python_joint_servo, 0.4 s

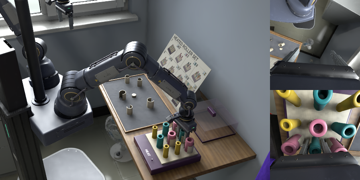R joints 37 40 -14 77 -6 49 -36, 408 -573 69, -1 0 -100, 12 99 0, 38. L joints -32 -15 -16 111 -23 90 19, 282 256 370, 0 0 -100, 0 100 0, 110. Torso joints 531. Base. Camera -458 -1268 1161, 51 62 -60, 78 -62 2
right.servo_j([0.642, 0.705, -0.245, 1.346, -0.110, 0.856, -0.626])
right.gripper.move(0.038)
left.servo_j([-0.566, -0.263, -0.271, 1.933, -0.403, 1.575, 0.329])
left.gripper.move(0.110)
torso.move(0.531)
base.move(0.000, 0.000, 0.000)

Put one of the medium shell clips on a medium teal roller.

right.servo_j([0.643, 0.710, -0.245, 1.345, -0.111, 0.852, -0.625])
right.gripper.move(0.053)
left.servo_j([-0.566, -0.262, -0.271, 1.933, -0.403, 1.575, 0.329])
